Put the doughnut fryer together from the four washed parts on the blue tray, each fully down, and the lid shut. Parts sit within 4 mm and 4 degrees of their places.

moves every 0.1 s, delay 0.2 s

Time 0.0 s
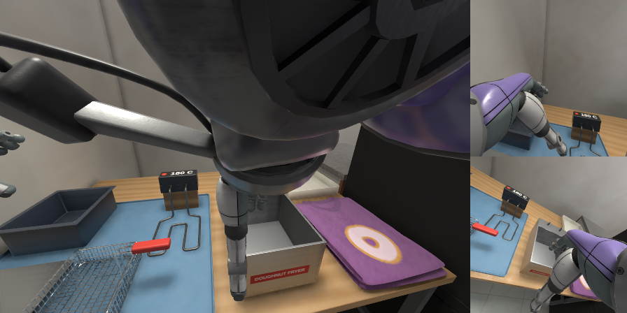C520 R503540289500600500510500600096t515488623i521606624m504606625r487607622e575497276 L415522304533566568562539432096t515512623i521394624m504394625r487393622e378563233 E506520

hold
R500498500 L500498500
R500493500e498500504 L500493499e501495502
R500487499e497497506 L500487499e501490503
R500482500e498491504 L500482500e501484503
R500477500501500500500e498486501 L500477500501500500500e500479503
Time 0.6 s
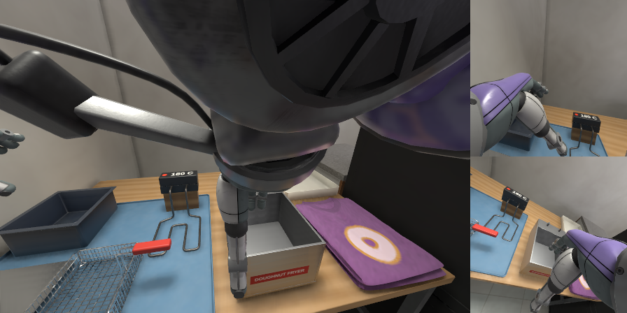C520 R503540289500600500510500600096t515488623i521606624m504606625r487607622e575500277 L415521305533566568562540432096t515512623i521394624m504394625r487393622e378563234 E506520

R500472499e498483499 L500471499e498473503
R500476499e498484499 L500476499e499477501
R500478500e499483499 L500479499e500479500
R500479500e499482498 L500478500e500479500
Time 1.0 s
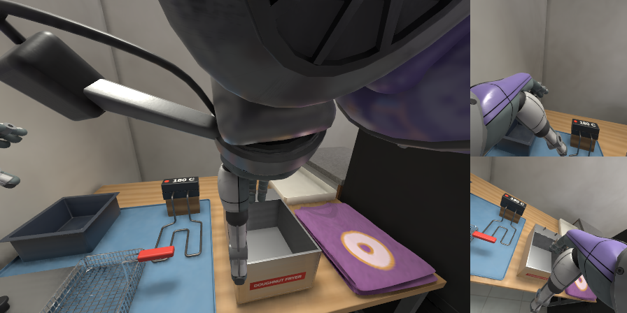C520 R503537291500600501510499600096t515488623i521606624m504606625r487607622e574502279 L416519307533565568562540432096t515512623i521394624m504394625r487393622e378562238 E506520

R500479499e500481497 L500478499e501479499
R500478499501500500500e500480496 L500478499e501480498
R500476499e500478494 L500476499501500500500e501478498
R500480500e501480494 L500479500e501481498
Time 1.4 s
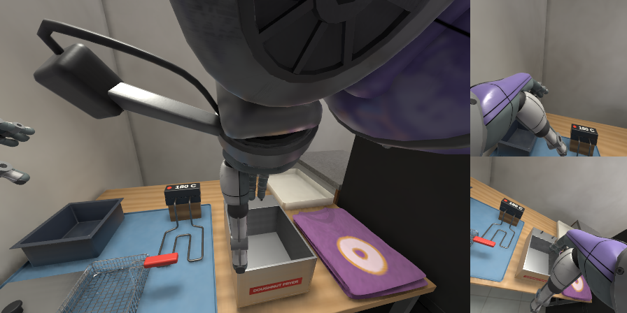C520 R503538294500600502510498600096t515488623i521606624m504606625r487607622e574503281 L416520310533565569562540432096t515512623i521394624m504394625r487393622e379562240 E506520

R500481500e501481494 L500481500e501481497
R500479500e501480493 L500479499e501479497
R500480500e501480492 L500480499e501480496
R500479500e501480490 L500480500e501479496
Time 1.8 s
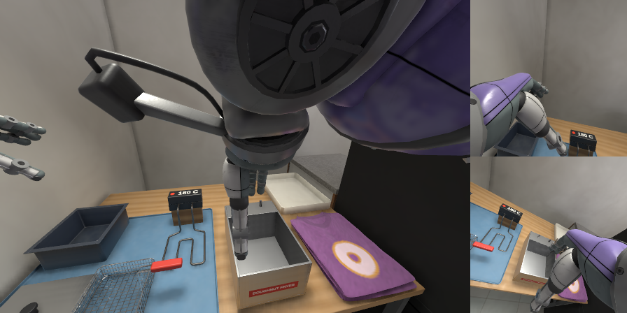C520 R504539299500600502510498599096t515488623i521606624m504606625r487607622e575505283 L416520314533564569562541433096t515512623i521394624m504394625r487393622e379564244 E506520

R500482500e501482490 L500483500e502481496
R500485501e501484490 L500485501e502483495
R500490502499500500500e502488490 L500490503499500500500e503487495
R500496502e502494492 L500496504498500500500e504492496
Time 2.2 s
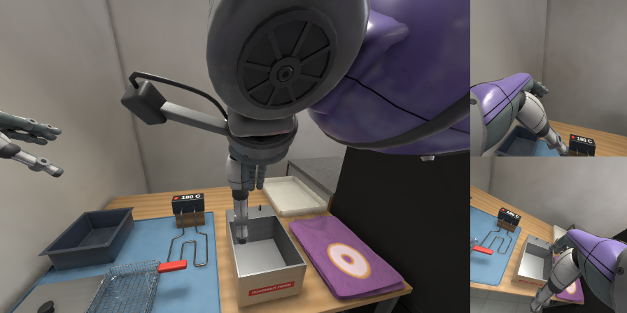C520 R504541305500600502510498600096t515488623i521606624m504606625r487607622e576507285 L417522321533564569562541433096t515512623i521394624m504394625r487393622e381565249 E506520

R501501502499500500500 L500501503e504498499
hold
hold
R499496499
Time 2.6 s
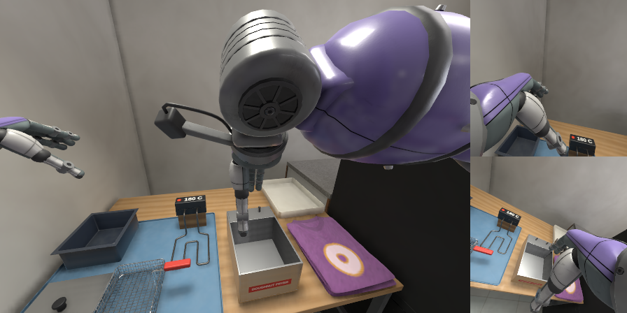C520 R505545311500600499510501600096t515488623i521606624m504606625r487607622e577510288 L417527326533566567561539431096t515512623i521394624m504394625r487393622e383568252 E506520

R499498499
L500499499500500500500 B498501498
L500499500 B492507489
R500499499500500500500 B483515475
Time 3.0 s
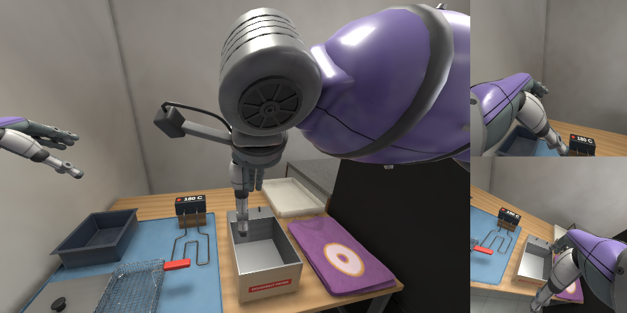C520 R505545310500600500510500600096t515488623i521606624m504606625r487607622e577510287 L417526326533566568562539432096t515512623i521394624m504394625r487393622e382568252 E506520

B475523461
B469529453
B468530451
B469529452
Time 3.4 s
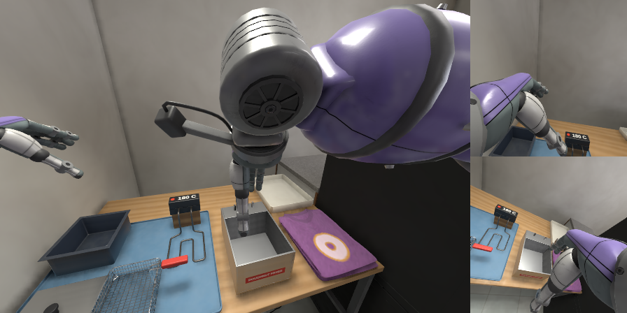C520 R505545310500600500510500600096t515488623i521606624m504606625r487607622e577510288 L417526326533566568562539432096t515512623i521394624m504394625r487393622e382568252 E506520

B474524460
B482516473
B492507487
hold
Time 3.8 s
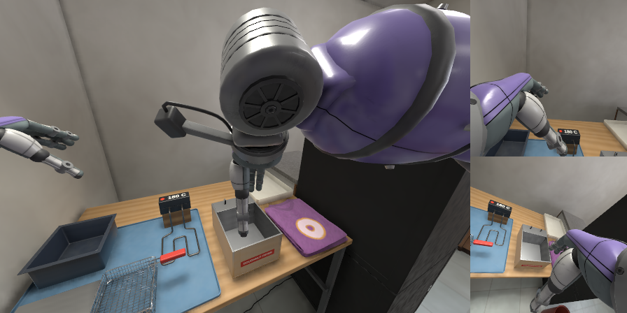C520 R505544310500600500510500600096t515488623i521606624m504606625r487607622e578510288 L417526326533566568562539432096t515512623i521394624m504394625r487393622e383568253 E506520

hold
hold
hold
hold
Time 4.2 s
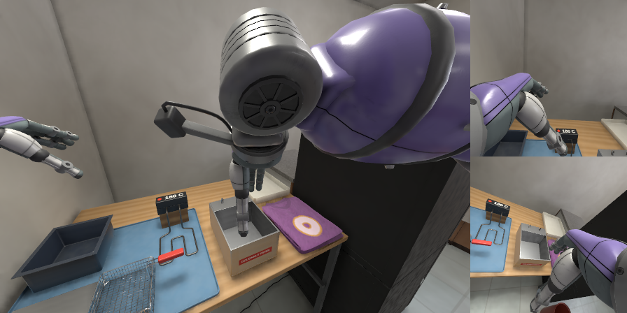C520 R505545310500600500510500600096t515488623i521606624m504606625r487607622e577510287 L417526326533566568562539432096t515512623i521394624m504394625r487393622e382568251 E506520

hold
hold
hold
hold
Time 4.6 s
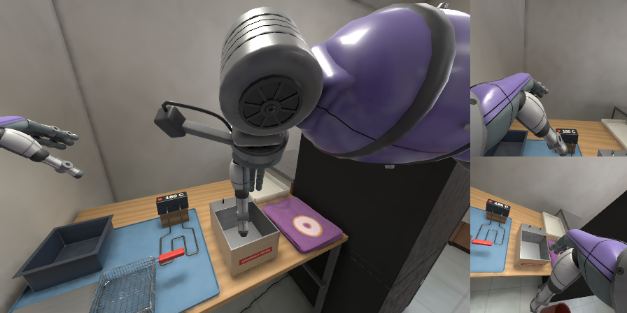C520 R505545310500600500510500600096t515488623i521606624m504606625r487607622e577510287 L417526326533566568562539432096t515512623i521394624m504394625r487393622e382568252 E506520

E501501
R500500500 L500500500 E511514
E533541
E556570
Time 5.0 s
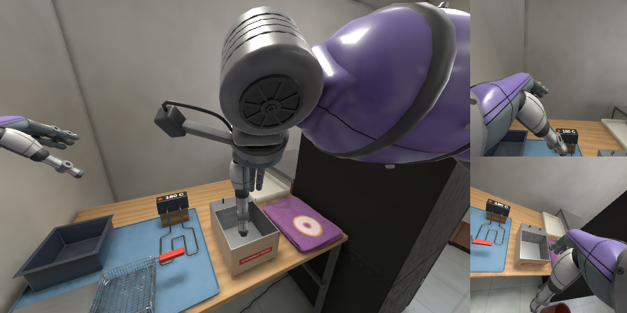C520 R506544310500600500511500599096t515488623i521606624m504606625r487607622e578510287 L418526327534566567561539431096t515512623i521394624m504394625r487393622e383567253 E506521

E569587
E564581
E544556
hold
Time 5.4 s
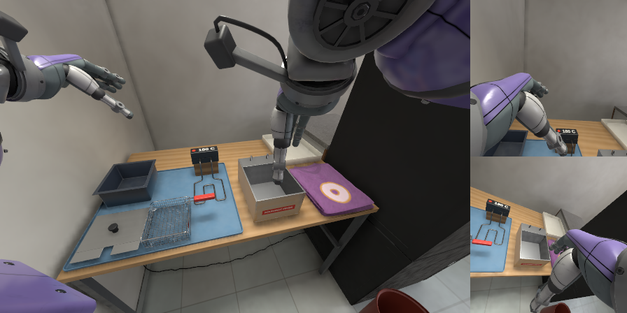C539 R527537308500600500536500593096t515488623i521606624m504606625r487607622e590502267 L446519346550566557541539418096t515512623i521394624m504394625r487393622e393560284 E521539

hold
hold
hold
hold
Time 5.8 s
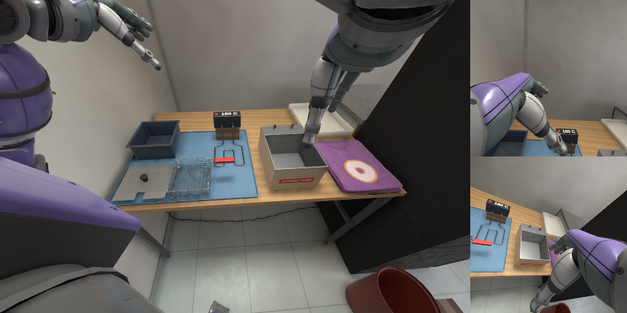C545 R533535307500600500543500590096t515488623i521606624m504606625r487607622e593500261 L456517351554566552535539415096t515512623i521394624m504394625r487393622e398558294 E526545

hold
R501502500497501503500e503498496 L499502501499499501500t500498501i500502501m500502500r500502500
R502504500494502508500e506497492 L498505502499498502500t500493501i500507501m500508500r500508500
R504507500491503513500e512507492 L496509503498496503500t500489501i500511501m500512500r500512500
R506510500487504519500e517519494 L494513505497494504500t500487500i500513500m500512500r500512500
R507511500483505524500 L493515507496493505500t500488500i500511500m500512500r500512500
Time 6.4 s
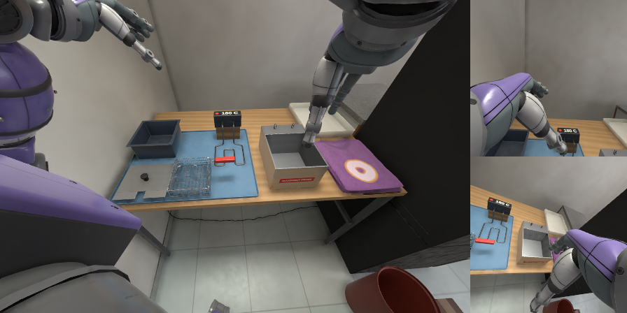C545 R533536307492600494544509589096t515488623i521606624m504606625r487607622e596501259 L455518352551567553536539415093t515507624i521400625m504399625r488398622e398558293 E526545

R508513500480507527500 L492519508495493507500t500496500i500502500m500502500r500506500
R508510500480508529500 L490518508496493507500t500481500i500511501m500507500r500506500
R508510500480509529500 L489520508496493507500t500496500i500504500m500504500
R508509500481510528500 L489520508497494506500t500488500i500506500
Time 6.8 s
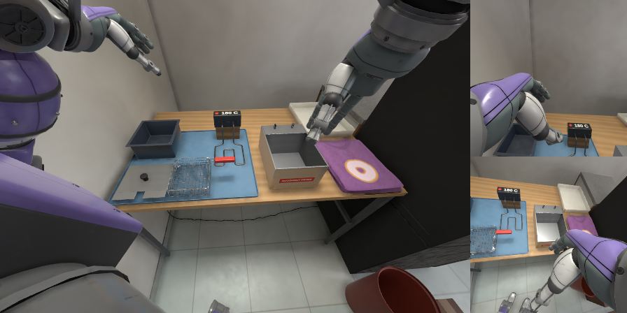C545 R535541305456585471541548577096t515488623i521606624m504606625r487607622e604514255 L451525355540575553541537417071t515496624i521410626m504410625r488411622e396557292 E526545

R508507501481511528500 L489520509497495506500t500505500i500498499
R508506502480512528500 L489520509497495506500
R509504502480513528500 L489520509497496506500t500506500
R511504503481513528500 L489520509497497506500
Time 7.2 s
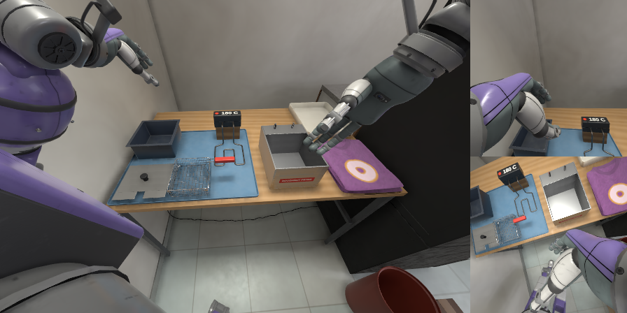C545 R537542305421547461523582553096t515488623i521606624m504606625r487607622e609528251 L446534359528580552545537419057t515487625i521416625m504414625r488414622e396560289 E526545

R512503504481514527500 L489520508498497506500
R512503505480514526500 L489519508499497505500
R513502505481514526500 L489519509499498505500
R515502507481515526500 L488520509499499505500
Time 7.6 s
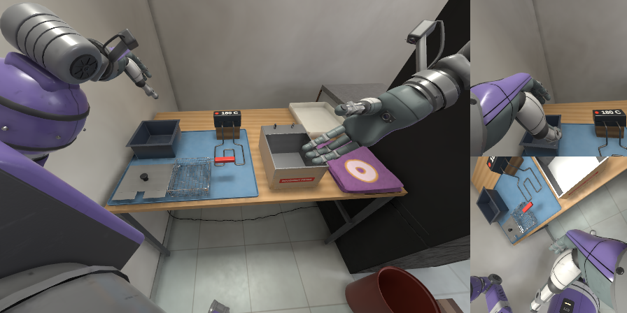C545 R541542307404499473493597524096t515488623i521606624m504606625r487607622e613541244 L441544362519584550545538420062t515491625i521414625m504414625r488414622e396564286 E526545

R518502508480516526500 L488520509499499505500e499507489
R519502508481515525500 L488519509499499505500
R520503508481516525500 L489520508499499505500
R522506509479516526500 L489522509500500504500
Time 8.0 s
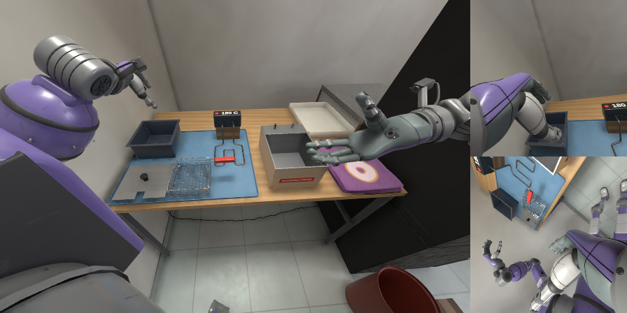C545 R548541312409458501458591501096t515488623i521606624m504606625r487607622e614552236 L435552367511586549544540420062t515491625i521414625m504414625r488414622e396568282 E526545

R524505509480516525500 L489519509501500504500
R525506509481516525500 L488519508500500504500
R526508509480517525500 L488520508500501504500
R527509509480516524500 L488520509501501504500
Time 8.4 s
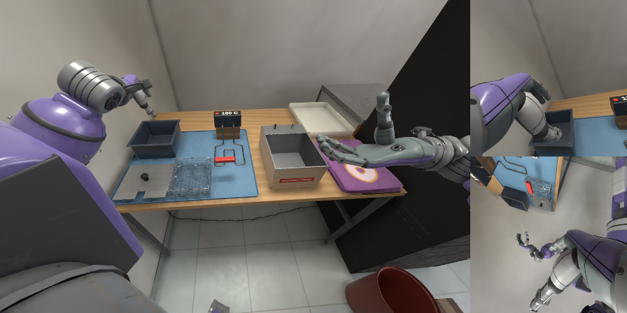C545 R559542318436433538426566491096t515488623i521606624m504606625r487607622e615560224 L430561370505587549541543420062t515491625i521414625m504414625r488414622e396572278 E526545

R529511508480516525500e500508475 L488519509502501504500
R530512507480516525500 L488520508501502504500
R532514507480516525500 L488520508501502504500
R533515506480516526500 L488520508502502504500e499504490
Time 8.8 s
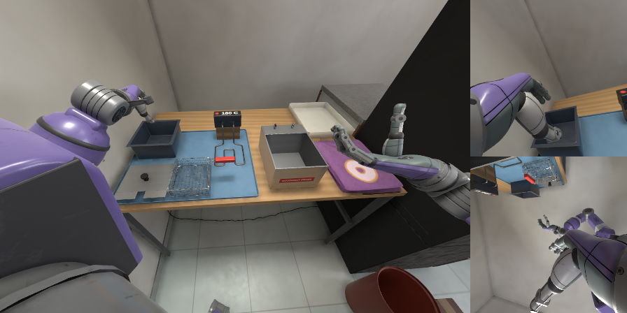C545 R573547323476434571405532497096t515488623i521606624m504606625r487607622e615564213 L425570374501587550537546419062t515491625i521414625m504414625r488414622e397576273 E526545

R533517504480516526500 L488521509502502504500
R533518502480516526500 L488520509502502504500
R534518502481515526500 L488519508503502503500
R534521500481514526500 L488521508503502503500
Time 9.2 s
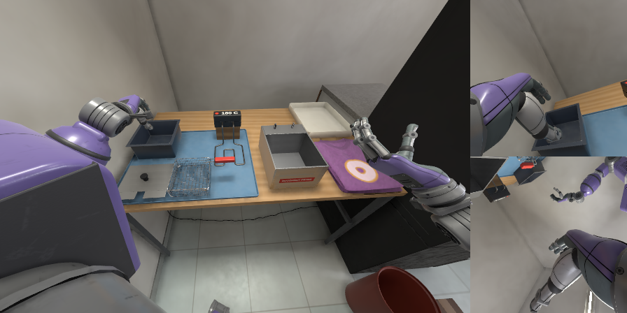C545 R589554325517457589402495517096t515488623i521606624m504606625r487607622e613568203 L419579378498585552532550419062t515491625i521414625m504414625r488414622e397577269 E526545

R533522499481514527500 L488520509502503503500
R532522497482514528500 L488520509502503503500
R532523495482513528500 L487520508503503503500
R532524493483512530500 L487521508504503504500
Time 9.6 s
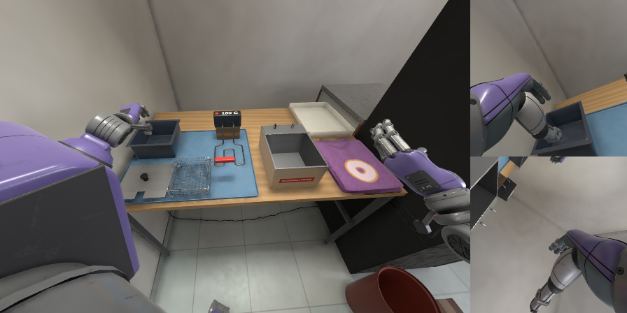C545 R605565325546497589416466543096t515488623i521606624m504606625r487607622e607577198 L414587382496583555526554420062t515491625i521414625m504414625r488414622e397580266 E526545

R531523492484511530500 L488519508504503504500
R531523491485510531500e484517509 L488520508503504503500
R530521491487509532500 L487520509503504503500
R529520491489507533500 L487520509504503503500
